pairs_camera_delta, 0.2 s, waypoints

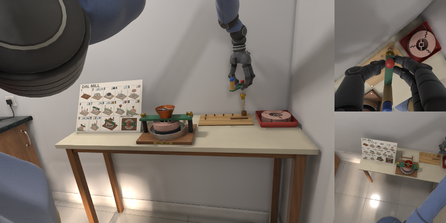R 392 -140 1033, 19 91 37, 57 20 -80, 16, tips 0 -21 176, 15 17 178, -15 16 178. Base. Camera 428, -12 -94 -32

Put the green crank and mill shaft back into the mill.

position x=-14 y=-23 z=-11 rotation rx=+1.3 ry=+5.6 rz=+3.4 grip=-15 thumb thumb_x=+0 thumb_y=+28 thumb_z=-13 index index_x=+0 index_y=-23 index_z=-10 middle middle_x=+0 middle_y=-23 middle_z=-10 | base forward=+0 left=+0 turn_left=+0.0
